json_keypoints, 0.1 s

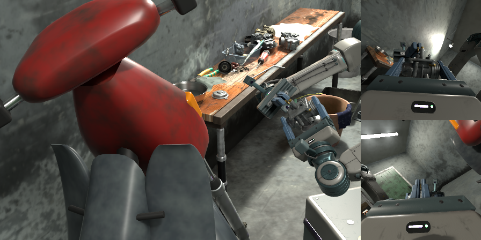R 425 -48 712, 19 90 39, 74 13 -66, 4. L 391 -15 684, -1 -90 43, -71 31 64, 87. Camera 939 1084 1264, -18 -88 -44, -97 23 -5
{"right": {"points": [402.2, -156.2, 665.2, 416.5, -49.5, 719.6, 434.3, -46.4, 703.5]}, "left": {"points": [392.6, 93.1, 633.1, 353.6, 0.9, 718.2, 429.4, -31.9, 650.1]}}

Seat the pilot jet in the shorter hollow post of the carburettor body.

{"right": {"points": [399.7, -154.1, 663.1, 415.0, -47.0, 716.2, 430.3, -44.6, 702.8]}, "left": {"points": [392.4, 93.1, 633.6, 357.0, -0.6, 715.6, 425.6, -30.3, 654.0]}}
